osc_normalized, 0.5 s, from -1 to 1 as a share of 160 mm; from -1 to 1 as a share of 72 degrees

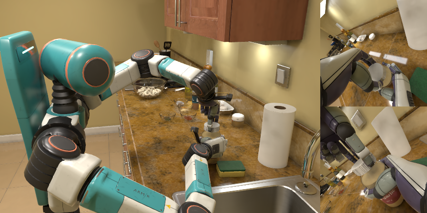R 566 176 87, 10 97 -23, 100 -10 0, 59, tips 15 10 122, 21 88 122, 4 80 122, -13 82 120, -28 87 105. L 562 156 156, 0 0 -100, -57 -82 1, 52, tips 15 -12 123, 23 -79 123, 7 -79 123, -8 -29 64, -17 -31 57. Camera 175 -769 587, 18 92 -34, 98 -20 -1

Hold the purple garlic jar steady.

[0.000, 0.000, 0.000, 0.000, 0.000, 0.000, 0.05, 0.000, 0.000, 0.000, 0.000, 0.000, 0.000, 0.000, 0.000, 0.000, 0.000, 0.000, 0.000, 0.001, -0.008, 0.003, 0.002, 0.000, -0.009, -0.003, 0.000, -0.564, 0.21, 0.011, -0.073, -0.041, 0.000, 0.040, -0.014, -0.007, 0.034, -0.016, 0.000, 0.000, 0.000, 0.000, 0.000, 0.000]
